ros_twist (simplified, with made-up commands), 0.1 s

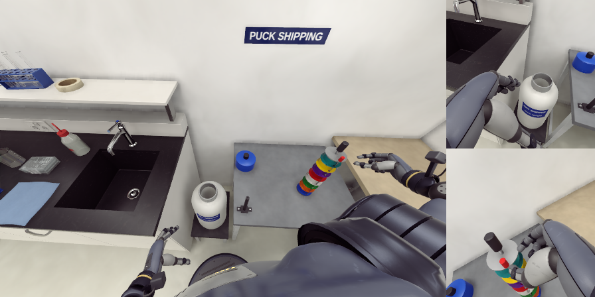R 252 -641 837, 73 32 -60, 39 -92 -2, 15, tips 15 26 124, 15 68 125, 7 43 73, -10 40 66, -21 39 59. L 262 80 672, 11 -63 -77, -98 -18 0, 96, tips 15 12 123, 21 -106 124, 4 -106 125, -13 -107 122, -28 -104 102. Base. Head -21 49. Camera 122 -28 1297, 61 -24 -75, -36 -93 0

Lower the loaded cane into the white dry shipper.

right_twist: {linear: {x: -0.021, y: -0.010, z: 0.032}, angular: {x: 0.00, y: 0.00, z: 0.00}}
right_gripper: {position: 0.014}
right_thumb: {thumb_x: 0.000, thumb_y: 0.000, thumb_z: 0.000}
right_index: {index_x: 0.000, index_y: 0.000, index_z: 0.000}
right_middle: {middle_x: 0.000, middle_y: 0.000, middle_z: 0.000}
right_ring: {ring_x: 0.000, ring_y: 0.000, ring_z: 0.000}
right_little: {little_x: 0.000, little_y: 0.000, little_z: 0.000}
left_twist: {linear: {x: 0.000, y: 0.000, z: 0.000}, angular: {x: 0.00, y: 0.00, z: 0.00}}
left_gripper: {position: 0.096}
left_thumb: {thumb_x: 0.000, thumb_y: 0.000, thumb_z: 0.000}
left_index: {index_x: 0.000, index_y: 0.000, index_z: 0.000}
left_middle: {middle_x: 0.000, middle_y: 0.000, middle_z: 0.000}
left_ring: {ring_x: 0.000, ring_y: 0.000, ring_z: 0.000}
left_little: {little_x: 0.000, little_y: 0.000, little_z: 0.000}
cmd_vel: {linear: {x: 0.000, y: 0.000}, angular: {z: 0.00}}
head: {pan: 0.00, tilt: 0.00}
